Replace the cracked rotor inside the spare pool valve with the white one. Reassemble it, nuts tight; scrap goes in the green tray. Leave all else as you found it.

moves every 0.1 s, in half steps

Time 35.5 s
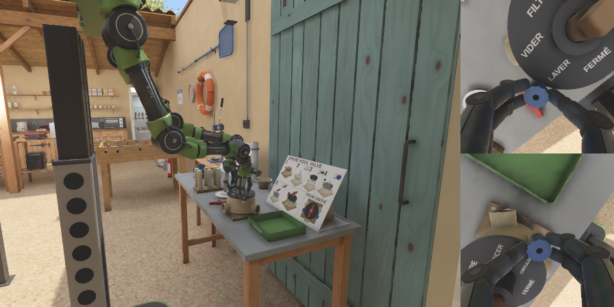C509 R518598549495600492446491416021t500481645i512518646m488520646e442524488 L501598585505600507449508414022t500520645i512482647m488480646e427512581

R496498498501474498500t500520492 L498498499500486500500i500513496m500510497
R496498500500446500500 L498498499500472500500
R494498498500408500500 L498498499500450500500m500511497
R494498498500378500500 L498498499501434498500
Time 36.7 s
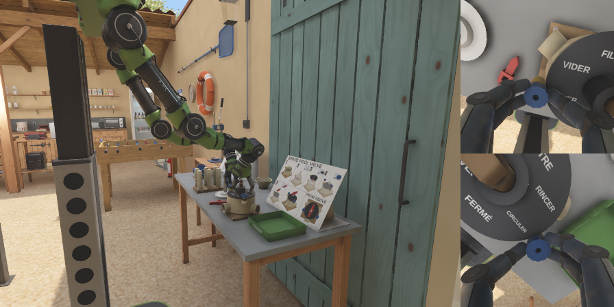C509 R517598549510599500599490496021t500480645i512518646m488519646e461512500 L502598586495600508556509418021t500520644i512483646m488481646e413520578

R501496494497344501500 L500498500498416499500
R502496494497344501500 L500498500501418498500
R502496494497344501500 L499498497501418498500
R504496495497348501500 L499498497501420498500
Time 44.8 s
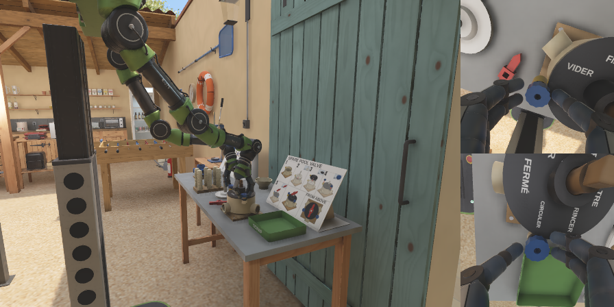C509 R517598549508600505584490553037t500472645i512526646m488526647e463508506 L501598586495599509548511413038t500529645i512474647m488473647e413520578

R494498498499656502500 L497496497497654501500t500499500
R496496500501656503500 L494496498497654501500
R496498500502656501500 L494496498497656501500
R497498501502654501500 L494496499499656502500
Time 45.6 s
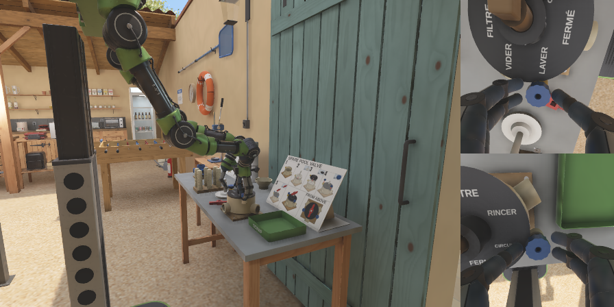C509 R517598549502600491534490406037t500472645i512526646m488526647e451520491 L501598586510599502405510471037t500528645i512474647m488473647e433508578

R500498500502652496500 L495498502502652501500
R501498503502630496500 L495496502504630502500
R501498503502602494500 L497496503504602502500
R501496503502562496500 L497496503504564502500
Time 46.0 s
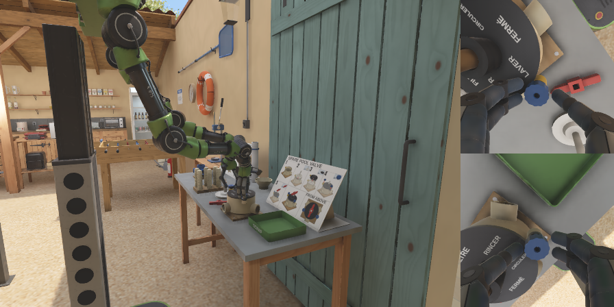C509 R517598549495600492458490410037t500472645i512526646m488526647e443524488 L501598586509600495412510546037t500528645i512474647m488473647e431510574

hold
R498498499501510498500 L498500499
R498500499
hold
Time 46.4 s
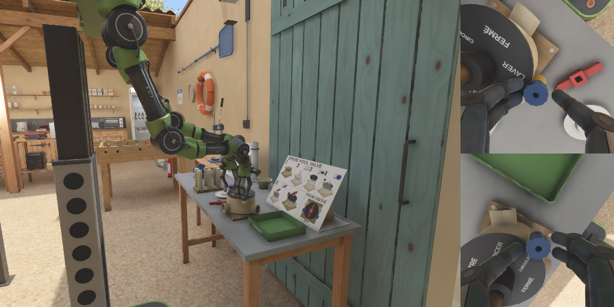C509 R517598549495600493446492416037t500472645i512526646m488526647e442524487 L501598586507600495419509558037t500528645i512474647m488473647e430510573

hold
Rt500504500i500495500m500495500 Lt500495500i500506499m500506499
R498498499500502500500
Rt500504500i500495500m500495500 Lt500495500i500505500m500506500
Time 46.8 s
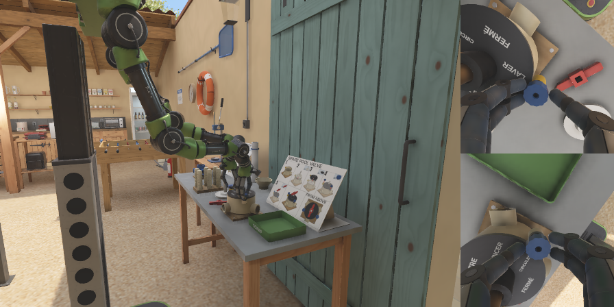C509 R517598549495600493446492416030t500476645i512522646m488523647e442524487 L501598586507600495419509558029t500524645i512478646m488478646e430511573

R498498499500500500500t500504500i500495500m500495500 Lt500495500i500504500m500505500
Rt500504500i500495500m500495500 Lt500495500i500504500m500505500
Rt500504500i500495500m500495500 Lt500498500i500500501m500505500
Rt500499500i500499500m500499500 Lt500493497i500505498m500506498
R498498499500496500500t500507498i500494498m500494498 L498498499498496499500t500485494i500511496m500511496
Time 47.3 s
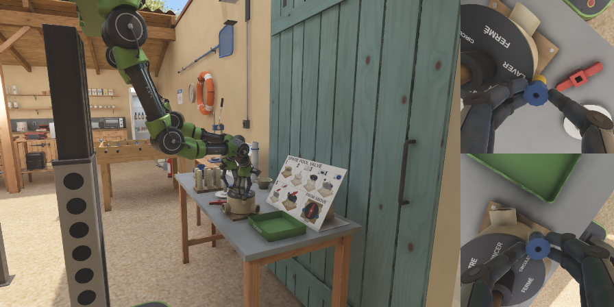C509 R517598549495600493446492416025t500477645i512520647m488519647e442524487 L501598586507600495419509558023t500521645i512480646m488481647e430511573

R498500499498476499500t500515494i500488495m500488495 L498498499498476499500t500482492i500514494m500514494
R498500499498448499500t500521491i500483493m500484493 L498496499498448499500t500487495i500511497m500511496
R498498499498410499500m500485494 L499496497500408500500t500487495m500511496
R496498498500378500500 L500496496500378500500i500511497
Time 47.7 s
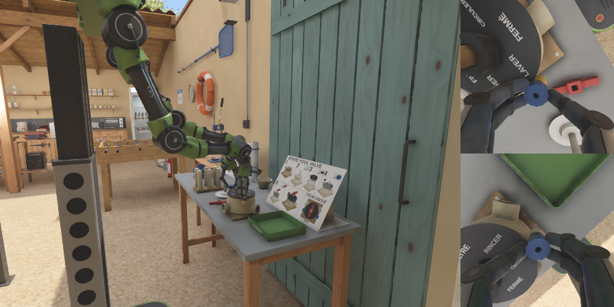C509 R517598549498600490477490403021t500480644i512518646m488517646e444524488 L501598586509600498404510528022t500520645i512481646m488482646e432509575

R496498498502356501500 L500496496500356500500t500484494i500512496m500513495
R496496498502348501500 L499496497500348500500t500481493i500513495m500514495
R496496498501344503500 L499496497500344500500t500480492i500514495m500514495
R496496498501344503500 L501496498498344499500
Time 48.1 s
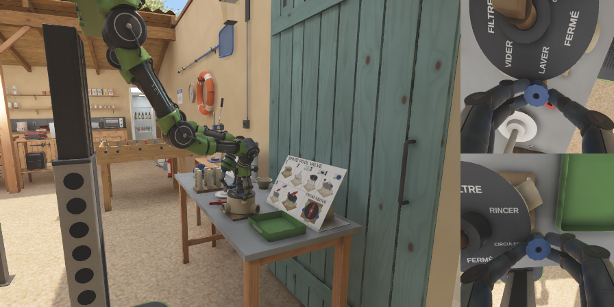C509 R517598549507599492559490420021t500480644i512518646m488517646e452520492 L501598586508599506417510446021t500520644i512482646m488482646e432508579

R497496497501344503500 L502496496498344499500
R497496497501344503500 L503496499498344499500
R497496497498344504500 L503496499498344499500
R499496497498344504500 L503496499498344499500
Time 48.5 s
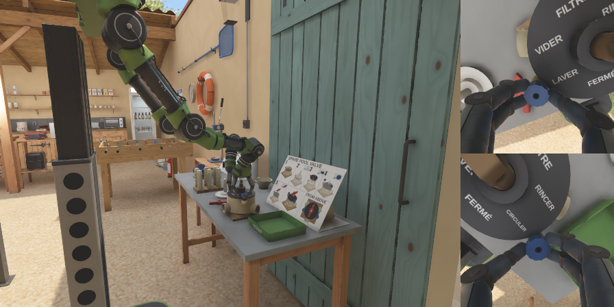C509 R517598548510599501599490495021t500480644i512518646m488517646e461513499 L501598585500599510490510401021t500520644i512482646m488482646e423515580

R500496496498344504500 L503496499499344497500
R500496496497344501500 L502496501499342497500
R499496497497344501500 L502496501500342496500
R499496497498348499500 L501496503500348496500
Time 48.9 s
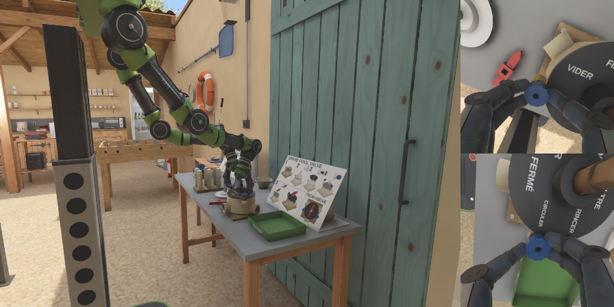C509 R517598548506600508566490575021t500480644i512518646m488517646e463508506 L501598585491599507571511431021t500520644i512482646m488482646e412521578

R499496497498370499500 L501496503500370496500
R499496497496396498500 L501496503502398496500
R499496497496436498500 L502496501502436496500
hold
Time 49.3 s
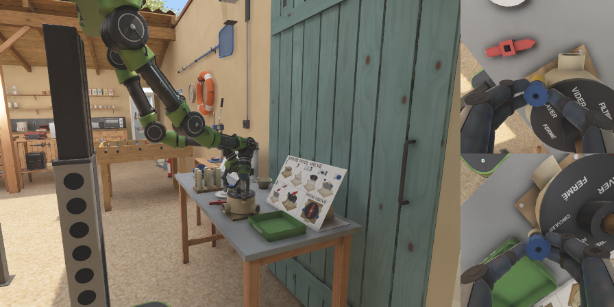C509 R517598548501600509517491598021t500480644i512518646m488517646e459511506 L502598586490600501597510479021t500520644i512482646m488482646e406524575

R498496499498488499500
Lm500516494
hold
hold
Rt500510497i500492498m500492498 Lt500491497i500508498m500508498
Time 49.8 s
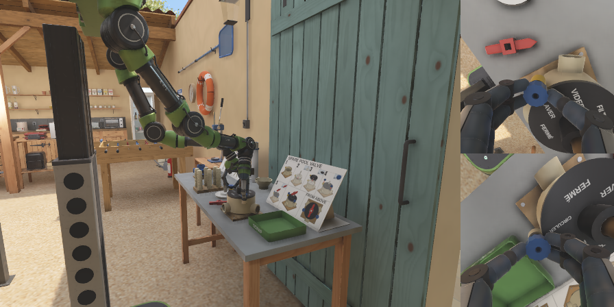C509 R517598548500600508514492599021t500480644i512518646m488517646e458511506 L502598586491600501598509481021t500519644i512481646m488482646e405524575

R496496498501504498500t500501500i500499500m500499500 L497496501501504498500t500501500i500501500m500501500
R496496498501524498500t500499500i500501500m500501500 L497496501500526500500t500502500i500499500m500499500
R496498498500552500500t500498500i500503500m500503500 L497498501500554500500t500503500i500498500m500498500
R496498500500592500500t500497499i500504499m500503499 L498498499500592500500t500503500i500496500m500496500
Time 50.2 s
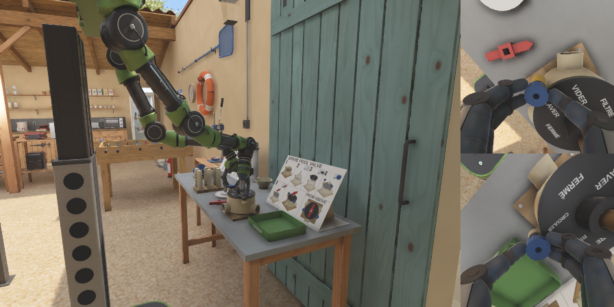C509 R517598548503600509531491595026t500477645i512521646m488520647e459510507 L501598586491600503593510464027t500523645i512479647m488480647e406524576

R496498500500624500500t500496500i500504500m500503500 L497498497500622500500t500504500i500494500m500493500
R496498500500642500500i500503500 L497498497500644500500t500505501
R496498498500650500500i500503500m500504500 L497498497498652499500
R496498498499654502500 L498496495496656498500t500501501m500499500
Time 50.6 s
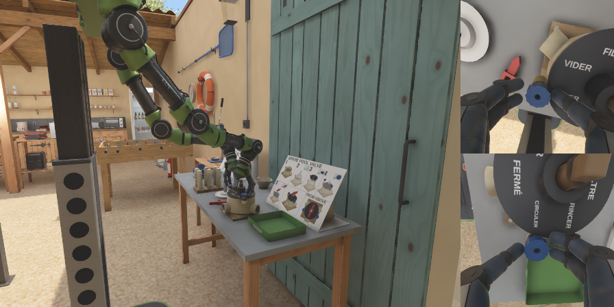C509 R517598549509600504590490543033t500474645i512524646m488524646e464508506 L501598586496599510538511408037t500528646i512474647m488473647e413520578

R494498498501656503500t500499501i500502500m500503500 L497496497496656500500
R496496500502656501500 L495496496497654501500
R496498500502654501500 L494496498499654502500
R497498501502654501500t500499500 L494496498499654502500
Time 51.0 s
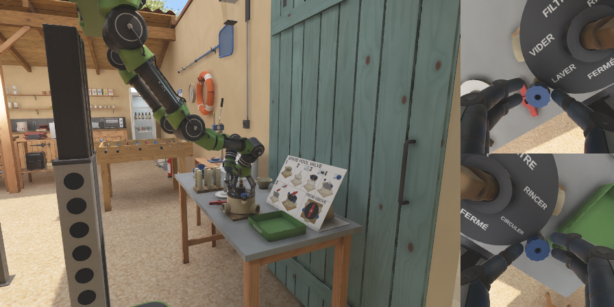C509 R517598549509600495590490457036t500473645i512526646m488526646e460514498 L501598586505599509453510413037t500527646i512474647m488473647e424514580

R497498501502656501500m500501500 L494496499499656502500
R497498501503656499500 L494496499501656503500
R500498500501656498500 L493496501501656503500
R500498500502654496500 L493498501501654503500
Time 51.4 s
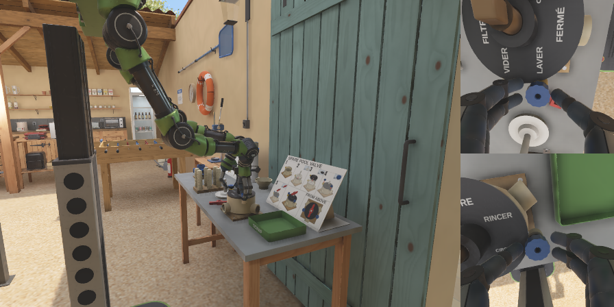C509 R517598549501599490522490403037t500472645i512526646m488526646e451520491 L501598586510599501402510482037t500527646i512474647m488473647e432508578

R500498500502650496500 L495498502501650503500
R499498502502630496500 L497498503504630502500
R501496503502602496500 L497496503504604502500
R501496503502564496500 L497496501504564502500
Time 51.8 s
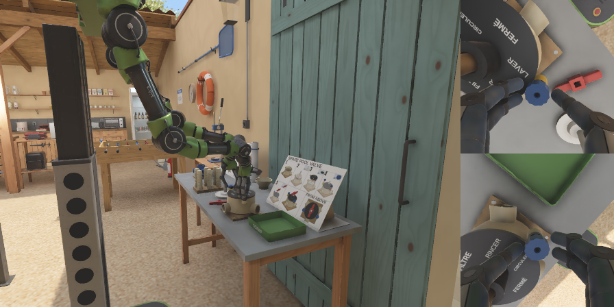C509 R517598549495600491453490412037t500472645i512526646m488526646e443524488 L501597586508600495415509551037t500527646i512474647m488473647e431510574

L496498500502532501500
hold
hold
hold
hold
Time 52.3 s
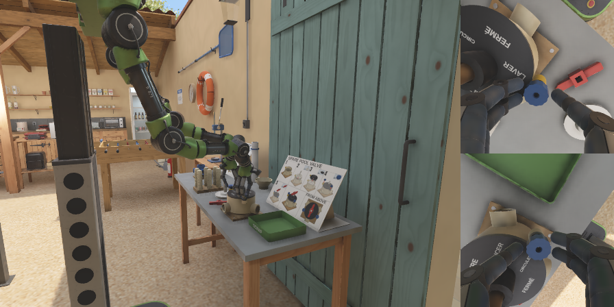C509 R518597549495600492446491416037t500472645i512526646m488526646e442524488 L501597586507600495419509558037t500527646i512474647m488473647e429511574

Rt500505500i500496500m500495500 Lt500494500i500505500m500506500
hold
Ri500496500 Lt500494500i500505500m500506500
Rt500505500i500496500m500495500 Lt500494500i500505500m500506500
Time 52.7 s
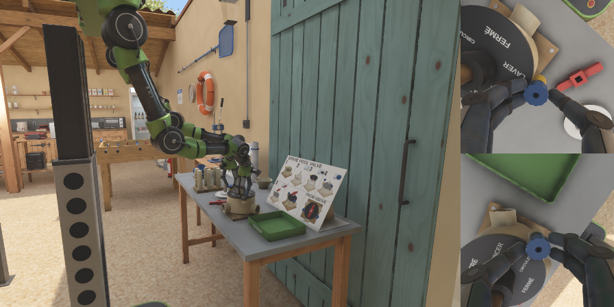C509 R517597549495600492446491416028t500477645i512522646m488522646e442524488 L501597586507600495419509558026t500522646i512479647m488479647e429511573

Ri500496500m500496500 Lt500499500i500505500m500506500
Rt500499500i500496500m500495500 Lt500497499i500501500m500502499
Rt500504498i500498499m500497499 Lt500489496i500506498m500507497
R498500499500496500500t500512495i500492497m500492497 L498500499500496500500t500481492i500512495m500513495
R498500499500474500500t500520492i500487495m500487495 L498500499500474500500t500477489i500516493m500517493
R496500498502446501500t500521492i500485495m500485495 L499498497500446500500t500478490i500516494
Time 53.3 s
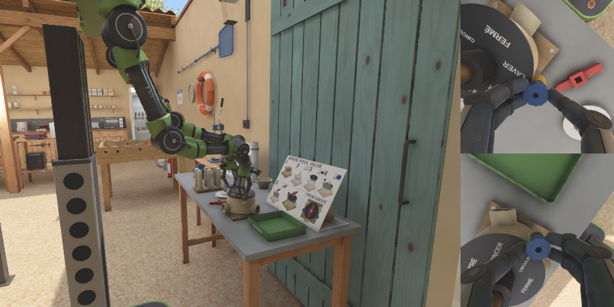C509 R517598549496600492449491414022t500480644i512519646m488519646e442524488 L501598586507600495417509555021t500519645i512481646m488481647e430510574

R496500498502408501500 L499498497500408500500t500479491m500517494
R494500498502378501500 L500498496500378500500
R494498499502356501500 L500498496500356500500
R494498498502348501500 L500498496500348500500
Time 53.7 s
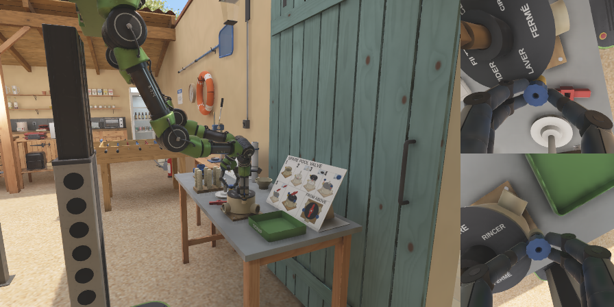C509 R517598549501600490507490401021t500480644i512519646m488518646e447522490 L501598586509600501400509497021t500519645i512481646m488482646e433507577

R494498498501344503500 L502498496500344500500
R494498498501344503500 L501498498498344499500
R497498497501344503500 L503496499498344499500
R497498497500344504500 L503498499498344499500
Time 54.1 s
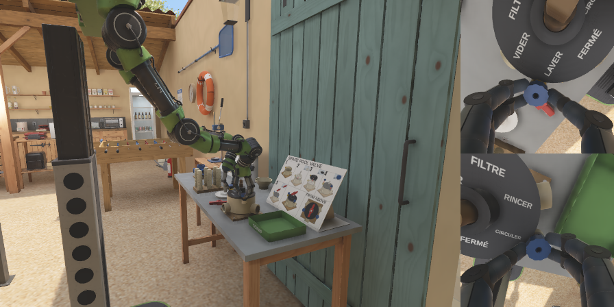C509 R517598549509600495582490444021t500480644i512519646m488518646e457516496 L501598585505600508439510421021t500520645i512481646m488482646e428511580

R498498495498344504500 L504498500498342499500
R498498495498344504500 L504498500498342499500
R500498496499344502500 L504498502499342497500
R500498496497344501500 L504498502499344497500
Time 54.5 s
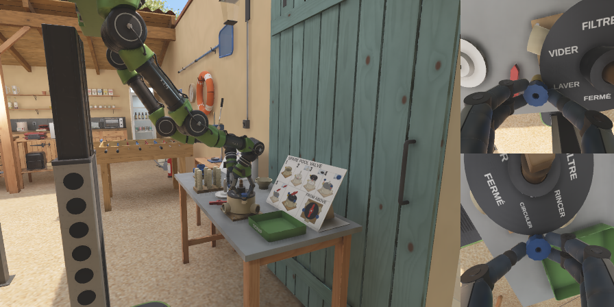C509 R517598548509600504595490529021t500480644i512519646m488518646e464509504 L501598585496599510523510403021t500520645i512481646m488482646e417518579

R500498496497344501500 L501498503500344496500
R502498496497348501500 L501498503500348496500
R502498496496368500500 L501498503500368496500
R501498498496396498500 L501498503500396496500
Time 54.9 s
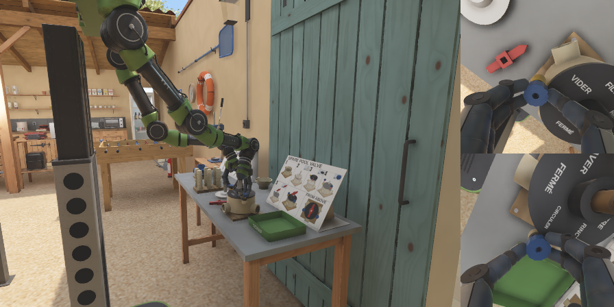C509 R517598548503600509541491591021t500480644i512519646m488518646e461509507 L502598585491599504588510455021t500520645i512481646m488482646e407523576

R499498497496436498500 L499498502502436496500
R498498499498468499500 L499498502502468496500
hold
R498498499
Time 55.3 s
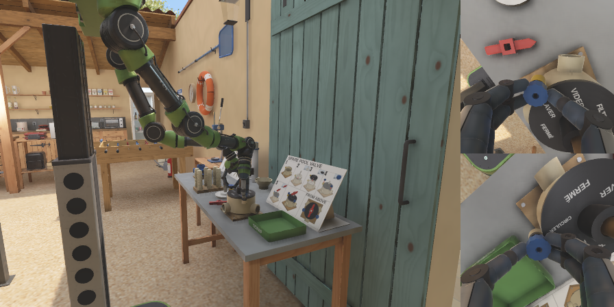C509 R517598548500600508514492599021t500480644i512519646m488518646e458511506 L502598586491600501598509481021t500519645i512481646m488482646e405524575

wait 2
Rt500510497i500493498m500492498 Lt500489496i500508497m500509497
R498498499500504500500t500501500i500499500m500499500 L499498502500504500500t500499500i500501500m500501500
R498498499500524500500t500499500i500501500m500501500 L497498501500524500500t500501500i500499500m500499500
R498500499500552500500t500498500i500503500m500503500 L497498501500552500500t500503500i500498500m500498500
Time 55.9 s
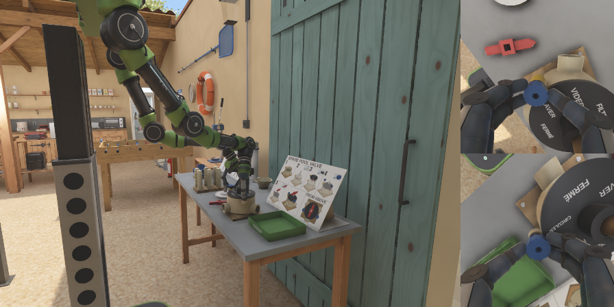C509 R517597548501600508517492598024t500479645i512520646m488520647e459511507 L502597586492600501597509478024t500521645i512480646m488480647e405524575

R496500500501590498500t500497500i500504500m500503500 L496498498502592501500t500503500i500497500m500497500
R496498500500622500500t500496500i500504500m500504500 L497498497500624500500t500505500i500495500m500493500
R494498499500642500500 L497498497500644500500t500505500i500495500m500494500
R496496500499652502500 L497498497498652499500t500505500m500496500
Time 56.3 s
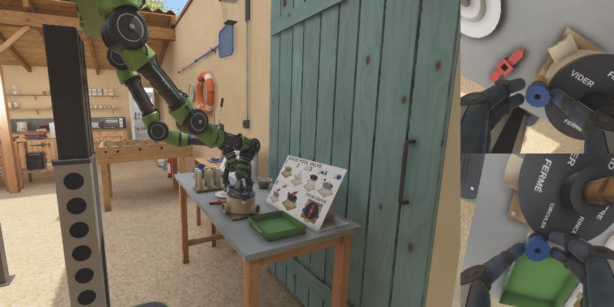C509 R517598549507600507570491570032t500475645i512524646m488524647e463508507 L501598586493599508566510426034t500526645i512476646m488475647e410522578

R494498499499654502500i500502500m500503500 L500496496498654499500t500501500
R496498498499656502500t500499500 L497496497497654501500
R496498500502656501500 L497496497497654501500
R497496501502656501500 L494496498497656501500
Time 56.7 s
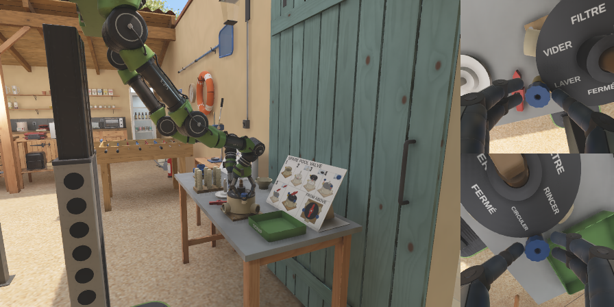C509 R517598549509600498599491489035t500474645i512526646m488526647e462511501 L501598586502599510484510402037t500528645i512474646m488473647e421516580

R497496501502654501500t500499501 L494496499498656504500
R497496501502654501500 L494496499498656504500
R497498501503656499500i500501500 L496496500501654503500
R500498500501656498500 L496496500501654503500
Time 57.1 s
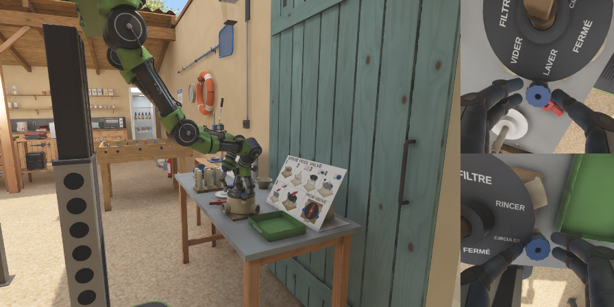C509 R517598549504600491554491416037t500473646i512526646m488526647e454519493 L501598586509600504413510451037t500528645i512474646m488473647e432508579

R500498500502656496500 L496496500501654503500
R500498500502650496500 L495496502501652503500
R501498503502630494500 L495498502502632501500
R501498503502602494500 L495498502502604501500
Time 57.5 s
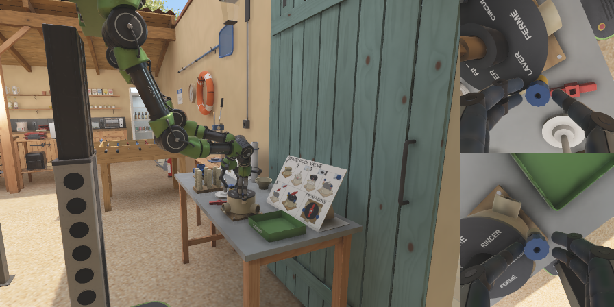C509 R517598548496599491472490405037t500473646i512527646m488526647e444523488 L501598586509600496406510533037t500528645i512474646m488473647e432508575

R501498503502564496500 L497498503502564501500
hold
hold
R498498499501502498500
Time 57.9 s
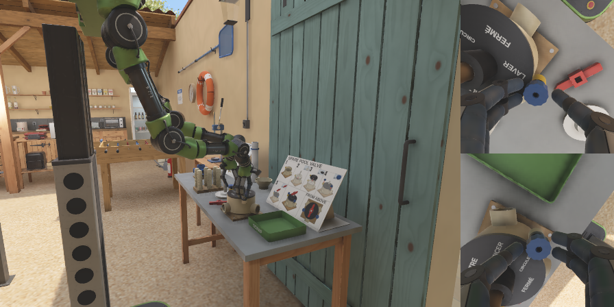C509 R517598549495600493446491416037t500473646i512527646m488526647e442524488 L501598586507600494419509558037t500528645i512474646m488473647e430510574

R498498499
hold
hold
hold
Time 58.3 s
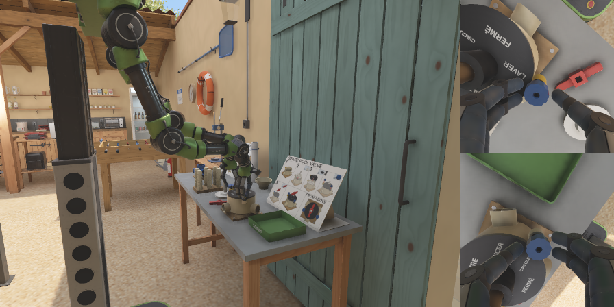C509 R517598549496600493446492416037t500473646i512527646m488526647e442524487 L501597586507600495419509558037t500528645i512474646m488473647e430510574

L496498498
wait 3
Rt500506500i500496501m500495500 Lt500495500i500504500m500506500
hold
Rt500506500i500495500m500495500 Lt500495500i500504500m500506500
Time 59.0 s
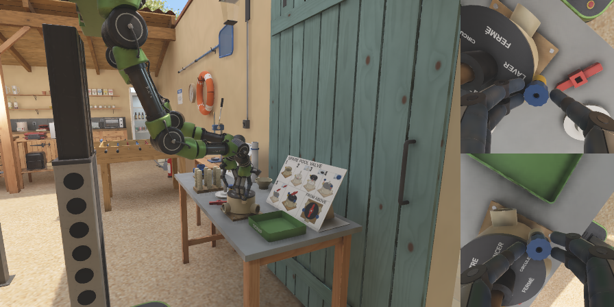C509 R518598549496600493446492416030t500477646i512524647m488523647e442524487 L501597586507600495419509558031t500524645i512476646m488477647e430510574

Rt500506500i500494500m500495500 Lt500495500i500504500m500506500
Rt500501500i500494500m500495500 Lt500495500i500504500m500506500
Ri500497500m500499500 Lt500501500i500504500m500501499
Rt500510497i500494498m500494498 Lt500498499i500501500m500502499
R498500499500496500500t500518492i500488495m500488495 L498498499501496498500t500490496i500506498m500508497
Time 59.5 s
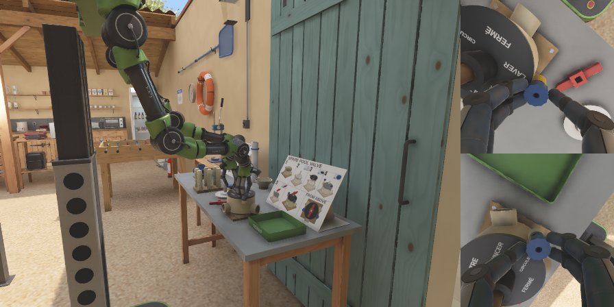C509 R517597549496600493446492416025t500479646i512520647m488520647e442524487 L501597586507600495419509558026t500523646i512480647m488480647e430510574

R498498499500476500500t500524489i500484493m500483493 L498498499503476499500t500482493i500511496m500514495
R496498498497448501500t500522490m500484494 L496498498503448499500t500478490i500515494m500518493
R494496498497410501500i500484494 L497496497500410500500t500479492
R494496498500378500500 L497496497500378500500t500482493i500513496m500515495
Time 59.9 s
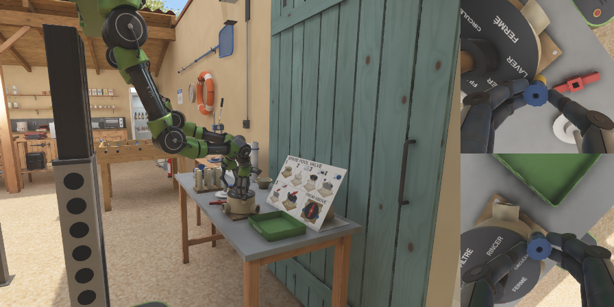C509 R517598549497600491468490406021t500481645i512520646m488519646e444524488 L501598586509600497407509536022t500520644i512481646m488482646e432509575

R494496498502356501500 L499496497500358500500t500480492i500515495m500517494
R495496496502346501500 L499496497500348500500
R497496497502344501500 L499496497500344500500m500516494
R497496497501344503500 L501496498498344499500
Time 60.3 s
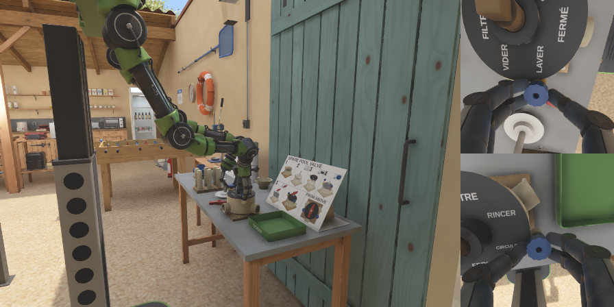C509 R517598549506599492549490414021t500481645i512520646m488519646e452520492 L501598586508600505411510456021t500520644i512481646m488482646e432508579

R498496495501344503500 L501496498498344499500
R500496496501344503500 L503496499498344499500
R500496496499344502500 L503496499498342499500
R500496496499344502500 L503496499498342499500
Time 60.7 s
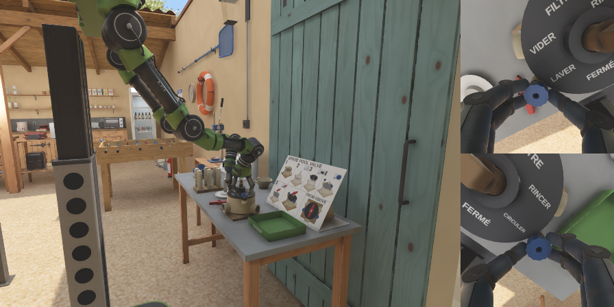C509 R517598548510599500598490484021t500481645i512519646m488518646e461513499 L501598585501599510479510403021t500520644i512481646m488482646e423514580

R502496496497344501500 L502496501498342499500
R502494496497344501500 L502496501499344497500
R502494496497344501500 L501496503499344497500
R501494498497348501500 L501496503500348496500
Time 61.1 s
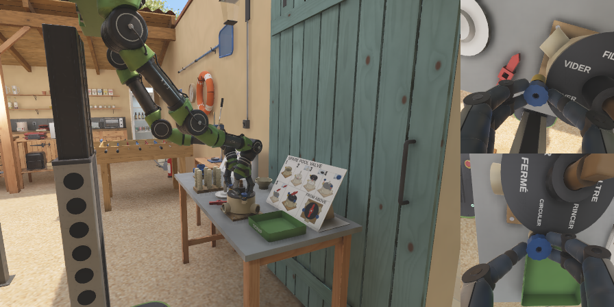C509 R517598548507599508574490566021t500481645i512519646m488518646e463509505 L501598585492599507563510423022t500520644i512481646m488482646e412521578

R501496498497368501500 L501496503500368496500
R500496500496396498500 L499496502502396496500
R498496499498434499500 L499496502502436496500
hold
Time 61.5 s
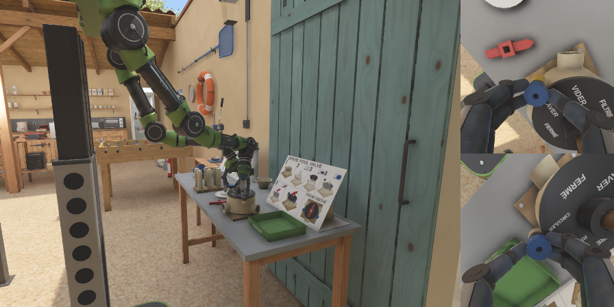C509 R517598548501600509519491598021t500481645i512520646m488519646e459511506 L502598586490600501597509476021t500520644i512481646m488482646e406524575

Lt500482494i500513496m500514495
L500496500501496498500t500484495i500511496m500513496
Lt500483494i500512496m500514495
L497496501t500481493i500514495m500517494
